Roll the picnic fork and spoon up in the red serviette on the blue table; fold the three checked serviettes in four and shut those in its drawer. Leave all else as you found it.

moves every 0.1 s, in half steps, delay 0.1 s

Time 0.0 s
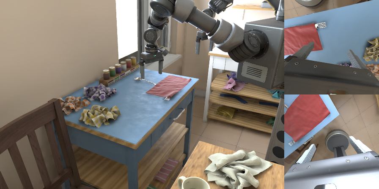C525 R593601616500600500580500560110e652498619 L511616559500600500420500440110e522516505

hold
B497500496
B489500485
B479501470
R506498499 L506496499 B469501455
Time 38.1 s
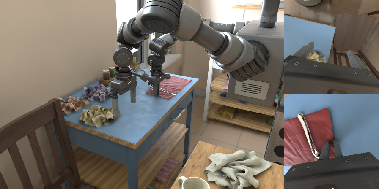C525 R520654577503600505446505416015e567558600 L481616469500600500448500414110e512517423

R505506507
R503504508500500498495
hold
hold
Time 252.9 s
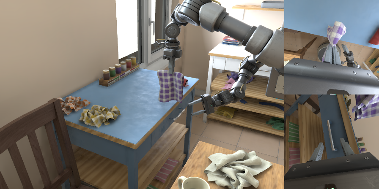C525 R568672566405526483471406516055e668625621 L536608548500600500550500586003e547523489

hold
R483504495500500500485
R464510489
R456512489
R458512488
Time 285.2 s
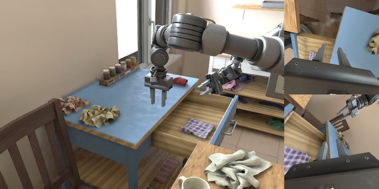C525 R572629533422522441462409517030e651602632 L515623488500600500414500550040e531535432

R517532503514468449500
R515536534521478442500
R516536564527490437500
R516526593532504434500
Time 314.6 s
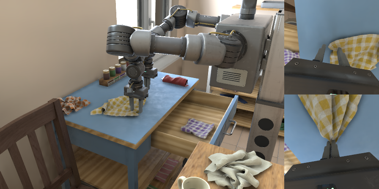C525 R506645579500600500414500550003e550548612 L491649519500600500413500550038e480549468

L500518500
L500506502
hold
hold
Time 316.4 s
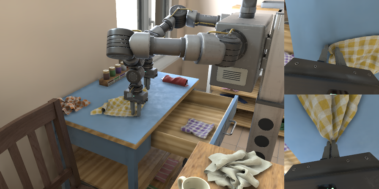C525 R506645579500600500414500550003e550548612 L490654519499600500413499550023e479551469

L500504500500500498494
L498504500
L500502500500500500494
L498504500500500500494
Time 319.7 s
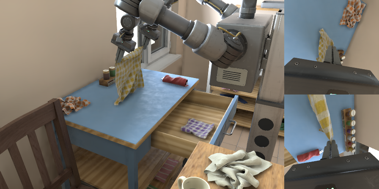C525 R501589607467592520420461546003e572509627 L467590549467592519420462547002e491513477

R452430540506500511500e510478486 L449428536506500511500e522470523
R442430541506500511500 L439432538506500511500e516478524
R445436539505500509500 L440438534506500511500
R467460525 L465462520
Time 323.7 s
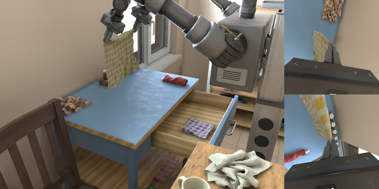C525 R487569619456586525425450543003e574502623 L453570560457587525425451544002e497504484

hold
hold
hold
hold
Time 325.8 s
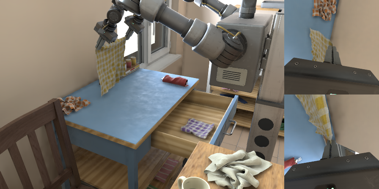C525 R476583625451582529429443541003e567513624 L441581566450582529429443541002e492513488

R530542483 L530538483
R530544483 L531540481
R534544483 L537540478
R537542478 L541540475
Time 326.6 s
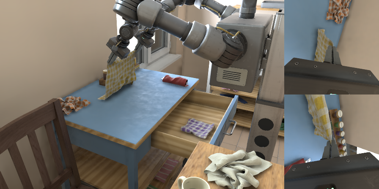C525 R490601617450582529429443541003e568518631 L457598557450582529429442541002e488519481

R541540475497500496500 L543542475498500498500
R543540475497500494500 L545542475497500496500
R543542475497500494500 L545542475497500494500
R543542475497500494500 L544542473497500494500
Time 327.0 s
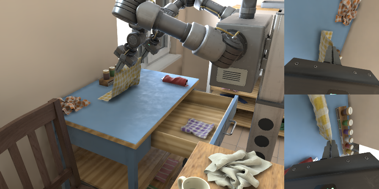C525 R499610612452583528428445542003e567520631 L467608552452583528428444541002e487521480

R545542475497500494500 L546544473497500494500
R545540475497500494500e489514494 L547544475495500495500
R543540475497500494500e488512490 L545544475495500495500
R543540475497500494500 L545542475497500494500
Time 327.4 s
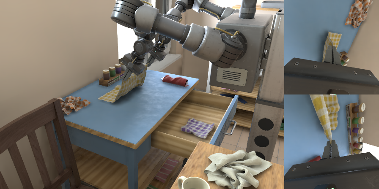C525 R508619606455586526426448543003e565524631 L477617546455585526426448543002e486525481

R543540475497500492500 L545542475497500492500e496516513
R541536475495500493500 L543540475495500493500e499510520
R541536477495500493500 L543538475495500493500
R543538477495500491500 L545538477495500491500
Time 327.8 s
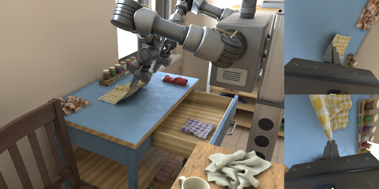C525 R517627601460588523424453545003e563527629 L486626540459588524424453544002e485528484

R543536475496500490500 L543540475495500491500
R543538475496500490500 L543540475495500491500
R541536475495500493500 L543538475495500491500
R541536477495500491500 L543538475495500493500
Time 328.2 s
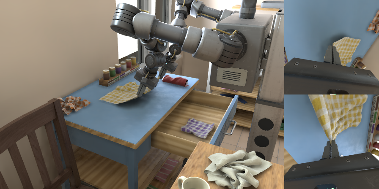C525 R527635596465592521421460546003e560533628 L495635535465592520421460545002e484533488

R545534475494500489500e488520490 L545538475495500491500
R548534472492500487500e491520491 L548536472492500487500
R550534470492500487500 L550536472492500485500
R548532472492500487500 L550534472492500485500
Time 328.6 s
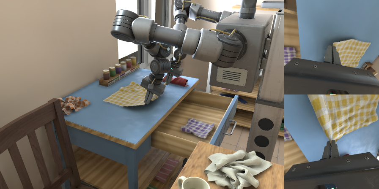C525 R536643590473595516418469548003e558538626 L505643530472595516418468547002e483539492

R550532472492500485500 L550536472492500485500
R545530475492500487500 L545532475494500487500
R528520484 L528520484497500492500
R509506495499500496500
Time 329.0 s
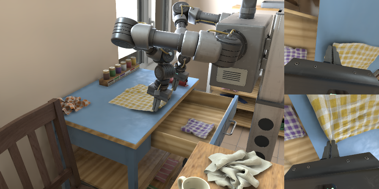C525 R546649584482598510415479549003e556544626 L515650524482598511415479548002e483546494

L502500500
R500498500500500500500
hold
hold
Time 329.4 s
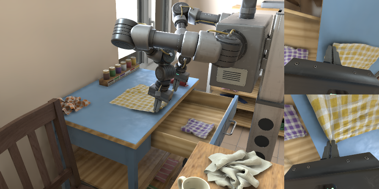C525 R547650584483598510415480549003e556545625 L516650524482598511415479549002e483547494

hold
L500498500
Le503490506
hold
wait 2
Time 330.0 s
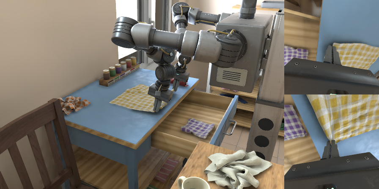C525 R547649584483598510415480549003e556545625 L516650524482598511415479549002e483546495

hold
R502492498 L502492498
R506486497500500502540 L504484497498500500540
R508488497500500502540 L506488497498500500540
R506496497500500500540 L506494497500500500540
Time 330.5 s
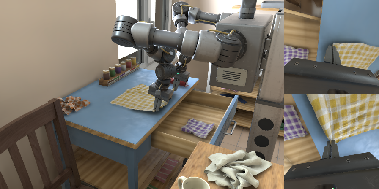C525 R547648584482598511415479549004e556544625 L516648523482598511415479549002e483544495

R504498499500500500527 L506498497500500500532
R504498499 L503498495
R506498497 L503498495
R504494497 L504494497
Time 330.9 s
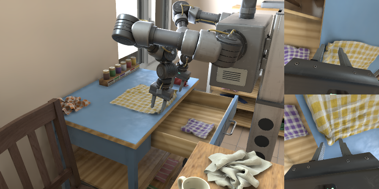C525 R548647583482598510416479549045e556543625 L517647523482598510415479549045e484544496

R500474502500500498500 L498476500500500498500
R495454509497500496500 L492454501497500496500
R493444509497500496500e523446521 L488444502497500496500
R490444512497500494491e527444520 L484444504497500494491
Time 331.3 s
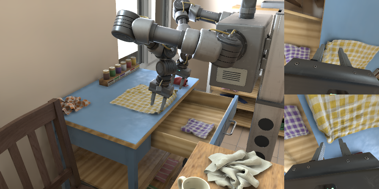C525 R548642584483598510415480549045e558538626 L516642523483598510415481549045e484538494

R474454516495500491500 L467454511495500491500
R457468523494500489500 L449466522494500489500
R448474528492500487500 L436474528492500487500
R450478528492500487500 L436476528492500487500
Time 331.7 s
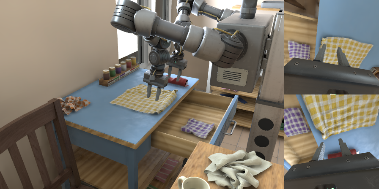C525 R543632587489599507414487550045e564530632 L510632525489599506414487549036e485529483

R450476528492500487500 L438474528492500487500
R453476525492500489500 L443474525494500487500e506484499
R470484515495500493500 L464484516497500492500e505490503
hold
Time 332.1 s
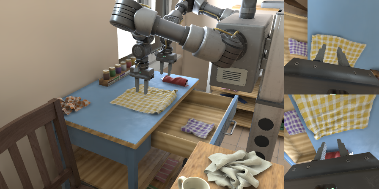C525 R532627593499600500414499550036e566529636 L496627531499600500413499550036e485527479

hold
hold
L500500500
R496502503500500500496 L494502503500500500496
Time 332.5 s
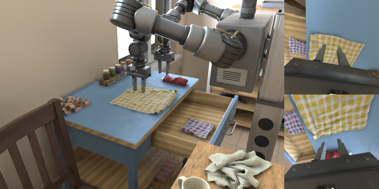C525 R531626594500600500413500550036e566529635 L495626532500600500413500550036e485526479

R474512516 L468514517
R450524530 L444524533
R437532538e481522485 L431530541
R435532538 L428532542
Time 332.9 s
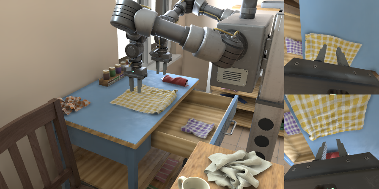C525 R525629597500600500413500550032e565531635 L488629535500600500413500550032e484529482

R437528538502500502500 L429530539
R437528538 L429530539
R437528538 L431530541e499544547
R437530536 L429530541
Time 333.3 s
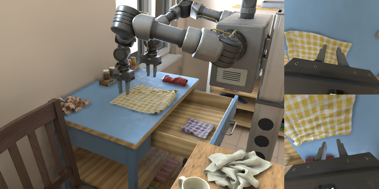C525 R511635605500600500413500550032e560537630 L473635544501600500413501550032e484536491

R435530536 L429530541
R440528534 L435528538e511550557
R465516522 L459518525e508538537
R489504508
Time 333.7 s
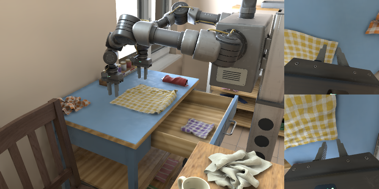C525 R498642613500600500413500550032e554546622 L458642553501600500413501550032e485546503

hold
L502496500500500502500
L500498500
hold
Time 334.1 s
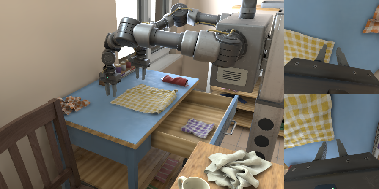C525 R497642614500600500413499550032e554547621 L456642553500600500413500550032e486548505

R498502500
hold
R500500500
R500500502
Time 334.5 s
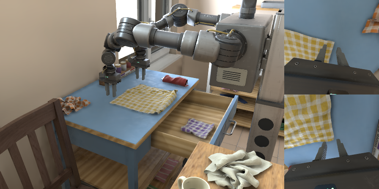C525 R496643614500600500413499550032e554547621 L456643554500600500413500550032e486548505

hold
hold
R502520498500500498500 L500520500500500498500
R502538498497500496500e493540491 L502540500497500496500
R500548498497500494500e490552485 L502550500497500496500
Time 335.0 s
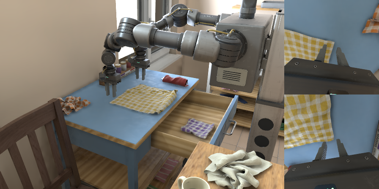C525 R496643614500600500414500550032e553548621 L456643554500600500413500550032e486549505

R498546500497500496500e494546485 L500546500497500496500
R500528500e497530492 L500528498
R502508500500500500500e500508498
Re500500500
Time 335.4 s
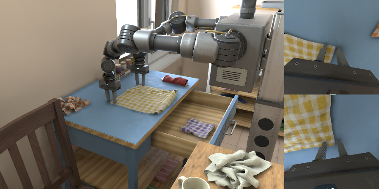C525 R496653614503600498414503550032e552557619 L456653553503600498413504550032e487556509

hold
L500500500
R500502500 L500502500
R500504500 L500504500
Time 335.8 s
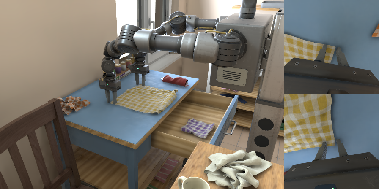C525 R496653614503600498414503550032e552557619 L457653553503600498413503550032e487556508

R500504500
R500504500 L502504500
R500504500 L502504500
R502504500500500500495 L502506500500500498495
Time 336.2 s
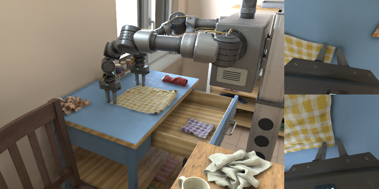C525 R496654614503600498414503550032e552558618 L456654553503600498413503550032e487556508

R502506498
R502504498500500498489 L504506499500500500490
R504504497
R502504500500500500496 L504504497500500498495
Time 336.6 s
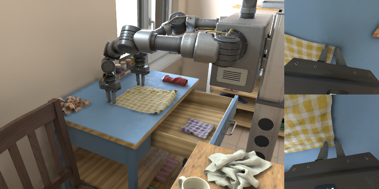C525 R497654614503600498414504550022e551558618 L457654553503600498413503550022e487556508

L504504497
R502504500500500500494 L502506500500500500495
hold
R500506500500500500494 L500504500500500500494
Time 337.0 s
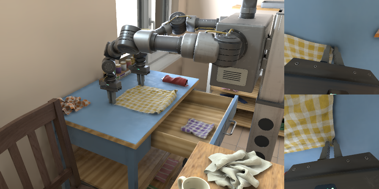C525 R497654613503600498414504550012e552558619 L458654553503600498413504550012e486556508

R502506500500500500494 L502504500500500500494
L500504500500500500495
R500504500
L500506500
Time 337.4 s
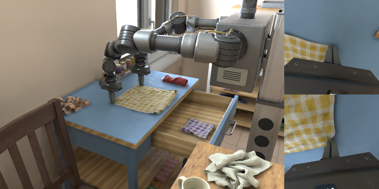C525 R498654613503600499414503550003e552557619 L458653553503600498413504550002e486556507

hold
L500504500
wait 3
R504496501501500504500 L500494498503500504500
R506484501501500506500 L501482496503500506500
R508472499503500508500 L505470495503500506500
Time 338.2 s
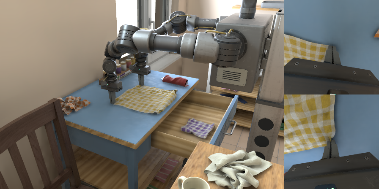C525 R498653613502600499414502550003e553557621 L458653552501600499413502550002e486555506

R510464496503500506500 L509464493503500506500
R512464496503500504500 L511464490503500506500
R513466494503500504500 L513464490503500504500
R519462491503500504500 L520458487503500504500
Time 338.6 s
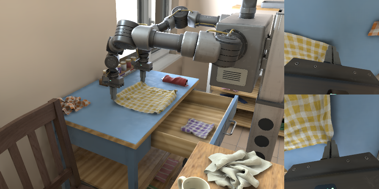C525 R500646613497600501414497550003e556551626 L460645551497600501413497550002e484549500

R528452488503500506500 L528448482503500506500
R534448483503500506500 L533444481503500506500
R533450481503500506500 L535446478503500506500
R532462483503500504500 L535458478503500504500e500464464
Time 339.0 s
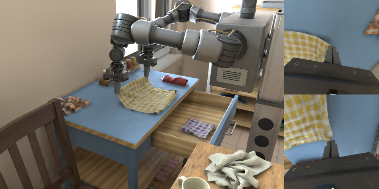C525 R506636609493600504414492550003e560543632 L466634547493600504414492550002e483542491

R530474483503500504500 L533472479503500504500e501472467
R532480483503500504500 L533480481e502478471
R533482481503500504500e514476510 L535480480502500502500
R531480481501500504500 L535478480503500504500
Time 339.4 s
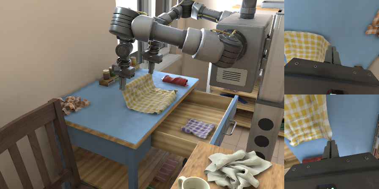C525 R513630606490599506414488550003e564537636 L473628543490599506414489550002e483535484

R531482481500500502500 L535480478503500504500
R535490480 L537488478
R537498480500500500500 L539496478
R537502478 L539502478
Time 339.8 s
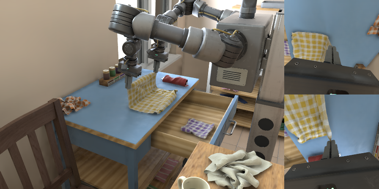C525 R520627601488599506414487550003e566533637 L481625538488599507414486549002e483532478

R537502478 L539502478
R537502478 L541502477
R537502478 L541504477
R535508480e497498492 L537510478
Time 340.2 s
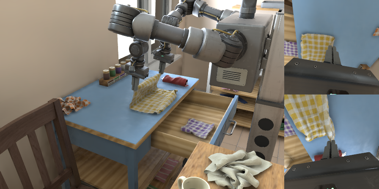C525 R528627597488599506414486550003e567533638 L490625533488599507414486549002e483532475

R533516481 L535518478
R531520481 L535524480
R531520481 L535524480
R532520483 L535524480e500506510
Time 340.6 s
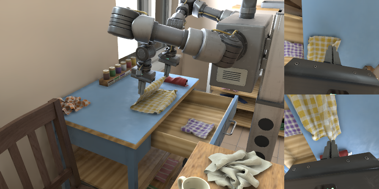C525 R535631592488599506414487550003e566534637 L498629529488599507414486549002e482534474

R534522483 L535524480e500508514
R535532480 L535534480
R533540481 L535544478
R533546479 L535550480
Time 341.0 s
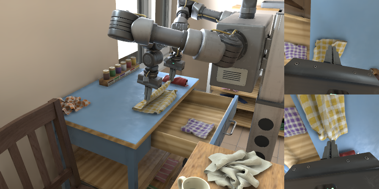C525 R543637588488599506414487550003e564538636 L505636524488599507414486549002e482537477

R531542481 L534548483
R521526489 L522530488
R508508497
hold
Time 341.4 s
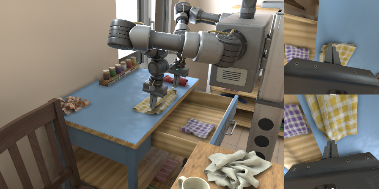C525 R548644585488599506414487550003e560545633 L511644521488599507414486549002e480545480

R500500500
hold
L502500500
R505506495500500498500 L508508497498500498500
R513514492497500494500 L513518492495500497500
R515518492497500492500 L513522490495500495500
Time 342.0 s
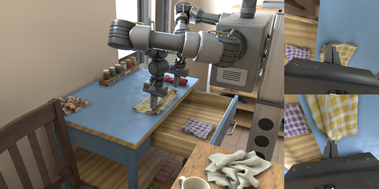C525 R548644585489599506414487550003e560546633 L512644521489599506414487550002e480546481

R515518492497500492511 L515522490497500492511
R517512489497500492500 L515514492497500492500
R517504489497500494522 L515506492497500494523
R515500492497498494500 L515500492497500494500
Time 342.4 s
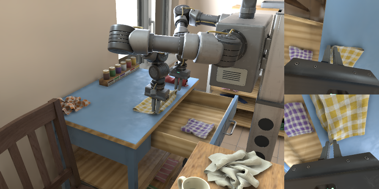C525 R551648583494600504414493550014e560549633 L515649519494600503414493550013e480550481

R515500492497498494514 L515500492497500494514
R515500492497500494500e500498502 L515500492497500494500
R515500492497500494500e500498502 L517500491497500494500
R517500491e498498498 L517498491497500496500
